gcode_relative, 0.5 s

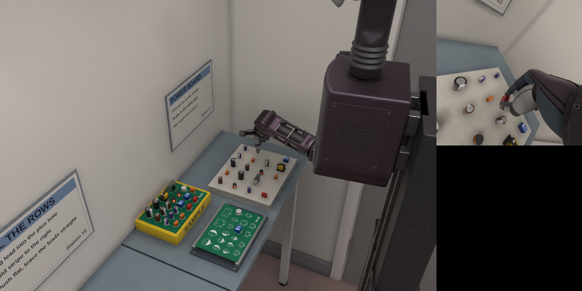R 361 -415 884, -1 0 -100, 37 -93 0, 5, tips 14 27 104, 14 51 105, 6 38 53, -9 35 47, -18 35 42. Base. Camera 63 790 1792, 28 -76 -59, -94 -33 -3

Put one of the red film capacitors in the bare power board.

G91 G1 X-15.4 Y78.2 Z0.3 A0.3 B-0.3 C31.6 S0.0
